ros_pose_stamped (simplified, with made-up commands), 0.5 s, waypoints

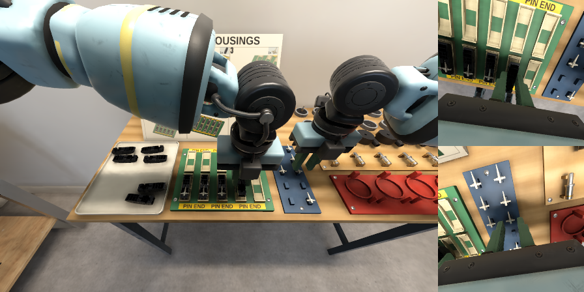R 461 -215 39, 0 0 -100, 1 -100 0, 25. L 414 -51 47, 0 1 -100, -1 -100 -1, 18. Base. Head 0 48. Camera 236 0 357, 67 0 -74, 0 -100 0
right_pose: {position: {x: 0.4611, y: -0.2148, z: 0.0392}, orientation: {x: -1.000, y: -0.003, z: 0.002, w: 0.000}}
right_gripper: {position: 0.0250}
left_pose: {position: {x: 0.4137, y: -0.0514, z: 0.0469}, orientation: {x: -1.000, y: 0.004, z: 0.001, w: 0.004}}
left_gripper: {position: 0.0175}
base: {forward: 0.0000, left: 0.0000, turn_left: 0.000}
head: {pan: 0.001, tilt: 0.830}

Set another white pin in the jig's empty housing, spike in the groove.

right_pose: {position: {x: 0.4601, y: -0.2127, z: 0.0322}, orientation: {x: -1.000, y: -0.003, z: 0.001, w: -0.001}}
left_pose: {position: {x: 0.4146, y: -0.0509, z: 0.0373}, orientation: {x: -1.000, y: 0.003, z: 0.001, w: 0.003}}
left_gripper: {position: 0.0126}
base: {forward: -0.0001, left: -0.0001, turn_left: 0.000}
head: {pan: 0.000, tilt: 0.830}
